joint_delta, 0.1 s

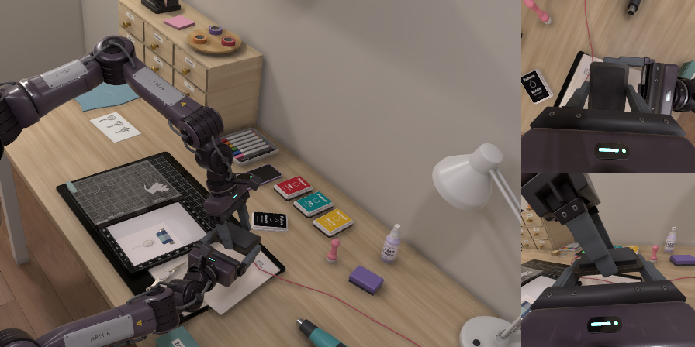R joints 43 -4 -53 55 -19 15 -152, 613 258 121, 38 92 0, 92 -38 0, 99. L joints 112 48 -118 90 -59 7 -70, 614 258 141, 33 -14 -93, -39 -92 0, 68. Torso joints 643. Camera 722 -784 1104, -5 80 -60, 99 14 9

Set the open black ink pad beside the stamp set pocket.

R499499500500502498500511 L500500501501499499503490
